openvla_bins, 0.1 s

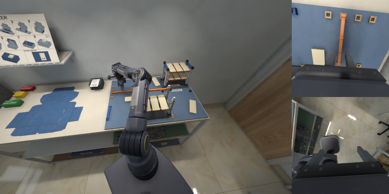R 512 263 207, 0 66 75, 61 60 -52, 110. L -222 -84 935, 1 66 75, -13 -74 66, 30. Base. Head 53 49. Camera 726, 0 -66 -75

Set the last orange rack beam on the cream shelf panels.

128 128 128 128 128 128 255 129 131 132 128 128 128 69 128 128 128 128 128
